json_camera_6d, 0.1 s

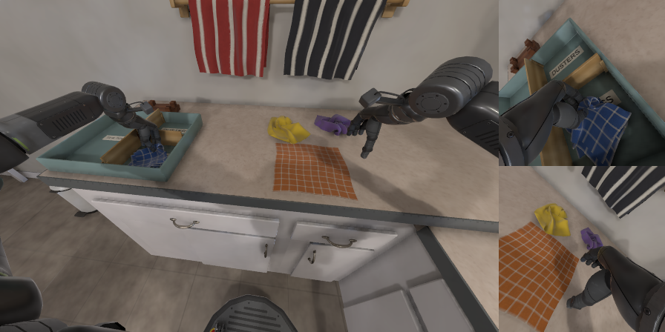R 317 -70 486, 1 68 73, 7 -73 68, 85, tips 15 -3 125, 22 96 126, 4 97 126, -13 97 122, -27 97 106. L -367 -65 633, -3 87 49, -12 48 -87, 0, tips 18 -46 122, 22 -62 127, 3 -59 126, -13 -53 122, -27 -54 109. Base. Head 8 42. Camera 428, 0 -72 -70
{"right": {"position": [0.317, -0.070, 0.486], "rotation": [-0.997, -0.044, 0.060, 0.073, -0.731, 0.678], "gripper": 0.085, "thumb": [0.015, -0.003, 0.125], "index": [0.022, 0.096, 0.126], "middle": [0.004, 0.097, 0.126], "ring": [-0.013, 0.097, 0.122], "little": [-0.027, 0.097, 0.106]}, "left": {"position": [-0.367, -0.065, 0.633], "rotation": [0.992, 0.083, -0.094, -0.123, 0.481, -0.868], "gripper": 0.000, "thumb": [0.018, -0.046, 0.122], "index": [0.022, -0.062, 0.127], "middle": [0.003, -0.059, 0.126], "ring": [-0.013, -0.053, 0.122], "little": [-0.027, -0.054, 0.109]}, "base": [0.000, 0.000, 0.000], "head": [0.139, 0.732]}

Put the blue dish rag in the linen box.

{"right": {"position": [0.318, -0.070, 0.486], "rotation": [-0.997, -0.045, 0.059, 0.074, -0.731, 0.678], "gripper": 0.085, "thumb": [0.015, -0.003, 0.125], "index": [0.021, 0.096, 0.126], "middle": [0.004, 0.097, 0.126], "ring": [-0.013, 0.098, 0.122], "little": [-0.027, 0.097, 0.106]}, "left": {"position": [-0.366, -0.065, 0.634], "rotation": [0.992, 0.084, -0.093, -0.122, 0.489, -0.864], "gripper": 0.000, "thumb": [0.021, -0.079, 0.100], "index": [0.019, -0.033, 0.113], "middle": [0.004, -0.046, 0.119], "ring": [-0.013, -0.052, 0.122], "little": [-0.027, -0.054, 0.109]}, "base": [0.000, 0.000, 0.000], "head": [0.140, 0.732]}
